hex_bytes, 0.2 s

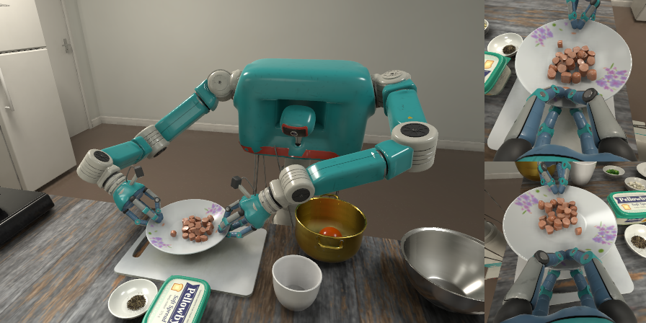R -222 480 667, 76 58 -28, -63 56 -54, 1, tips 0 -6 122, 7 0 123, 0 9 123, -9 0 122. L -45 480 625, -79 62 4, -40 -55 73, 1, tips 0 7 122, 10 0 123, 0 -7 123, -8 0 123. Camera 551, 0 43 90, 100 0 0

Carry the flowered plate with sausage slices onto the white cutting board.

7FF8248AC800800800FFF8008008008008008008008008008008008007B475F7F07FD7F880AFFF800800800800800800800800800800800800
